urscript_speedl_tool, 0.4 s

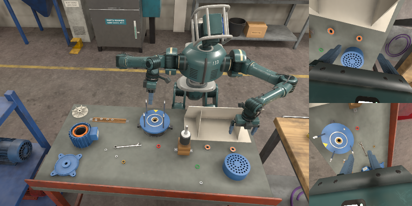R -31 751 802, -8 96 -26, -8 -27 -96, 42. L 472 902 692, 1 100 -1, 100 -1 -9, 110. Base. Camera 1839, -1 69 72, 100 1 0

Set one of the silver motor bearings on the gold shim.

speedl(in_tool([0.000, 0.000, 0.000, 0.00, 0.00, 0.00]), a=5) # right
rq_move(157) # right
speedl(in_tool([-0.010, -0.018, 0.104, 0.00, 0.05, 0.00]), a=5) # left
rq_move(0) # left
set_base([0.000, 0.000, 0.000])
